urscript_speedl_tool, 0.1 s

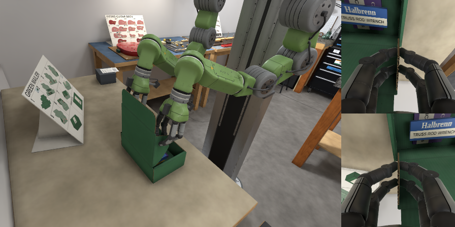R -117 429 642, -24 95 -18, 58 0 -81, 0, tips 18 -5 145, 18 7 146, -18 6 146, -18 -6 146. L 19 428 476, -22 95 -21, 68 0 -73, 0, tips 19 6 146, 18 -6 146, -18 -7 146, -18 5 146. Base. Camera 611, 5 56 83, 100 -9 0

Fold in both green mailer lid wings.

speedl(in_tool([0.097, -0.007, 0.003, -0.07, -0.70, 0.07]), a=5) # right
rq_move(254) # right
set_thumb([0.000, 0.000, 0.000]) # right
set_index([0.000, 0.000, 0.000]) # right
set_middle([0.000, 0.000, 0.000]) # right
set_ring([0.000, 0.000, 0.000]) # right
speedl(in_tool([0.098, -0.004, -0.001, 0.10, -0.72, 0.02]), a=5) # left
rq_move(255) # left
set_thumb([0.000, 0.000, 0.000]) # left
set_index([0.000, 0.000, 0.000]) # left
set_middle([0.000, 0.000, 0.000]) # left
set_ring([0.000, 0.000, 0.000]) # left
set_base([0.000, 0.000, 0.00])
